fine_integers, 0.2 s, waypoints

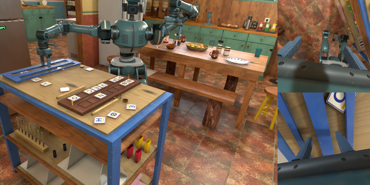R 239 -643 55, 1 0 -100, 70 71 1, 60. L 349 228 310, 0 0 -100, 0 -100 0, 110. Base. Camera 1742 -310 557, -88 21 -43, 20 98 7
23924,-64311,5459,11902,29022,67,6003,34874,22835,31015,31408,10,4,11000,0,0,0

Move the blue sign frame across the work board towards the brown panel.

23930,-64301,4059,11912,29030,-63,6003,34873,22827,31018,31409,10,4,11000,16,6,3
